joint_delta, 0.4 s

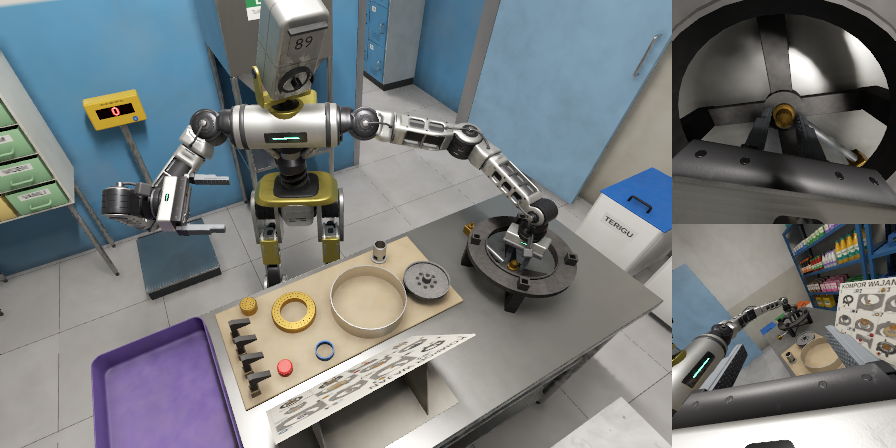R joints 45 36 -10 105 -57 80 -22, 410 -118 402, -6 99 -10, 96 3 -28, 110. L joints 34 82 -47 55 -89 75 -70, 323 672 55, 0 1 -100, -65 -76 0, 34. Torso joints 470. Base. Camera 1018 111 946, -70 2 -71, 4 100 -1

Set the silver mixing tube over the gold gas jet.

L520542515550497545549500
